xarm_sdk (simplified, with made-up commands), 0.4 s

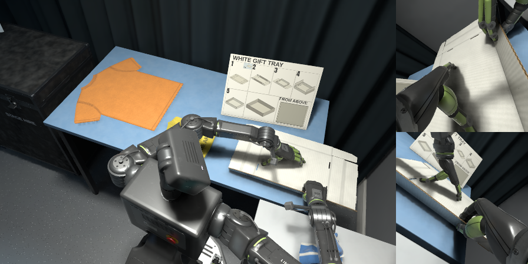R 369 -397 835, 35 9 -93, 91 21 37, 0, tips 15 40 124, 20 53 125, 4 52 125, -13 51 121, -27 50 109. L 474 -273 798, 1 0 -100, -51 86 0, 96, tips 15 36 106, 20 -131 107, 4 -148 108, -13 -131 104, -31 -125 83. Base. Camera -324 -269 1892, 56 29 -78, 48 -88 1
right.set_servo_cartesian([368.5, -397.4, 835.2, 158.6, -0.3, 103.0])
right.set_gripper_position(0)
right.move_thumb(15.5, 39.6, 124.0)
right.move_index(20.4, 53.0, 125.1)
right.move_middle(4.2, 51.8, 125.5)
right.move_ring(-12.7, 50.6, 121.4)
right.move_little(-27.2, 49.8, 108.6)
left.set_servo_cartesian([474.1, -272.7, 798.0, -180.0, 0.5, -149.7])
left.set_gripper_position(850)
left.move_thumb(15.0, 36.2, 105.6)
left.move_index(20.0, -130.6, 106.6)
left.move_middle(4.0, -147.9, 107.8)
left.move_ring(-12.7, -131.2, 104.4)
left.move_little(-30.9, -124.9, 83.3)
base.move(0.0, 0.0, 0.0)

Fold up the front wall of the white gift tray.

right.set_servo_cartesian([368.7, -397.2, 835.4, 158.6, -0.4, 102.9])
right.move_thumb(17.2, 59.4, 115.8)
right.move_index(20.6, 43.1, 120.9)
right.move_middle(4.6, 46.4, 122.6)
right.move_ring(-12.2, 48.5, 120.6)
right.move_little(-27.2, 49.7, 108.5)
left.set_servo_cartesian([473.7, -272.8, 791.6, -180.2, 0.4, -149.6])
left.move_thumb(14.7, 36.1, 105.7)
left.move_index(20.2, -130.6, 106.9)
left.move_middle(4.6, -143.6, 110.9)
left.move_ring(-12.6, -131.3, 104.4)
left.move_little(-30.8, -124.6, 83.7)
base.move(0.0, -0.1, 0.0)
